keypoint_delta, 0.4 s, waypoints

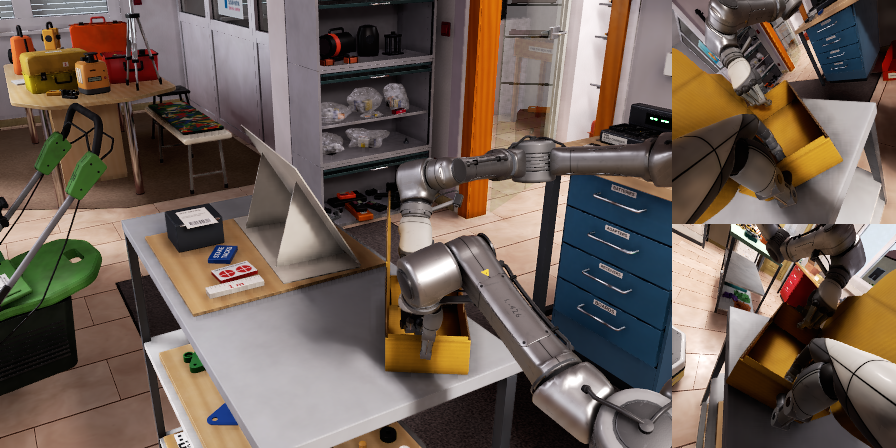R 161 648 1169, 0 100 -1, -17 -1 -98, 0, tips 18 39 120, 19 60 121, 7 49 68, -11 46 60. L 141 644 950, -1 100 1, -2 1 -100, 4, tips 18 -37 121, 19 -66 123, 7 -48 73, -11 -44 66. Base. Camera 692, -1 39 92, 100 2 0

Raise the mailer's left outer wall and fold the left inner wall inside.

R501495500499499497499499497t500500499i500500499m500500500r500500500 L500506498502499506501499497t501486496i502514494m500500499r500500500 B500500500
